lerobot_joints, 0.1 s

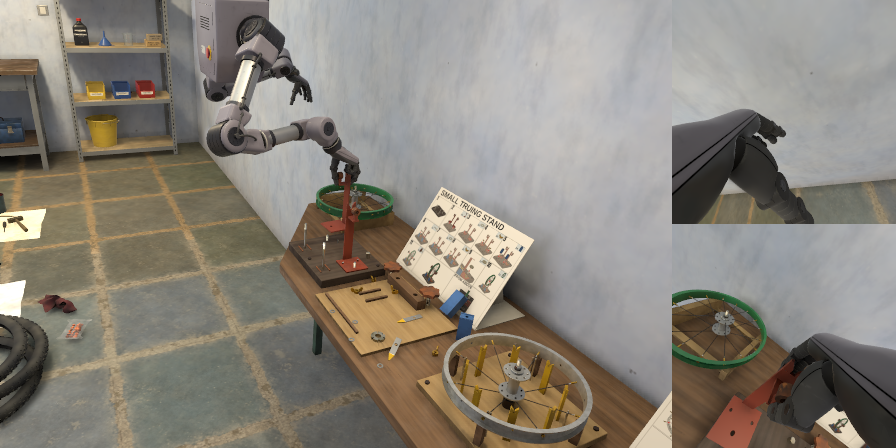R joints -40 29 136 10 -58 21, 290 -328 253, 0 0 -100, 100 5 0, 36, tips 15 21 124, 23 72 126, 5 72 126, -12 43 55, -28 41 51. L joints -5 38 126 17 -86 41, 440 420 362, 0 0 -100, -93 -38 0, 96, tips 15 12 123, 26 -105 124, 5 -106 125, -16 -106 122, -40 -102 103. Torso joints 678. Base. Camera -505 -1798 871, 42 80 -42, 90 -44 6
{"right_j1.pos": -39.6, "right_j2.pos": 29.0, "right_j3.pos": 136.3, "right_j4.pos": 9.8, "right_j5.pos": -57.5, "right_j6.pos": 20.8, "right_grip.pos": 38, "right_thumb_x.pos": 15.0, "right_thumb_y.pos": 21.1, "right_thumb_z.pos": 124.3, "right_index_x.pos": 22.8, "right_index_y.pos": 72.4, "right_index_z.pos": 125.5, "right_middle_x.pos": 5.0, "right_middle_y.pos": 72.3, "right_middle_z.pos": 125.6, "right_ring_x.pos": -11.8, "right_ring_y.pos": 43.2, "right_ring_z.pos": 55.3, "right_little_x.pos": -27.8, "right_little_y.pos": 40.5, "right_little_z.pos": 50.6, "left_j1.pos": -4.7, "left_j2.pos": 38.4, "left_j3.pos": 126.5, "left_j4.pos": 16.7, "left_j5.pos": -86.0, "left_j6.pos": 41.3, "left_grip.pos": 100, "left_thumb_x.pos": 15.0, "left_thumb_y.pos": 12.0, "left_thumb_z.pos": 123.1, "left_index_x.pos": 25.9, "left_index_y.pos": -105.4, "left_index_z.pos": 124.4, "left_middle_x.pos": 5.0, "left_middle_y.pos": -106.2, "left_middle_z.pos": 125.3, "left_ring_x.pos": -16.1, "left_ring_y.pos": -106.3, "left_ring_z.pos": 121.7, "left_little_x.pos": -39.7, "left_little_y.pos": -102.0, "left_little_z.pos": 103.2, "t1.pos": 677.9, "forward.pos": 0.0, "left.pos": 0.0, "turn_left.pos": 0.0}

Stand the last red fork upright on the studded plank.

{"right_j1.pos": -38.5, "right_j2.pos": 18.9, "right_j3.pos": 136.3, "right_j4.pos": -2.3, "right_j5.pos": -63.0, "right_j6.pos": 29.4, "right_grip.pos": 22, "right_thumb_x.pos": 18.8, "right_thumb_y.pos": 55.6, "right_thumb_z.pos": 112.2, "right_index_x.pos": 20.8, "right_index_y.pos": 53.2, "right_index_z.pos": 120.4, "right_middle_x.pos": 5.0, "right_middle_y.pos": 54.5, "right_middle_z.pos": 119.2, "right_ring_x.pos": -11.6, "right_ring_y.pos": 42.4, "right_ring_z.pos": 55.8, "right_little_x.pos": -27.6, "right_little_y.pos": 40.6, "right_little_z.pos": 50.6, "left_j1.pos": -4.5, "left_j2.pos": 38.1, "left_j3.pos": 126.4, "left_j4.pos": 16.5, "left_j5.pos": -86.1, "left_j6.pos": 41.0, "left_grip.pos": 100, "left_thumb_x.pos": 15.0, "left_thumb_y.pos": 12.0, "left_thumb_z.pos": 123.1, "left_index_x.pos": 25.9, "left_index_y.pos": -105.4, "left_index_z.pos": 124.4, "left_middle_x.pos": 5.0, "left_middle_y.pos": -106.2, "left_middle_z.pos": 125.3, "left_ring_x.pos": -16.1, "left_ring_y.pos": -106.3, "left_ring_z.pos": 121.7, "left_little_x.pos": -39.7, "left_little_y.pos": -102.0, "left_little_z.pos": 103.2, "t1.pos": 678.1, "forward.pos": 0.1, "left.pos": -0.2, "turn_left.pos": 0.0}
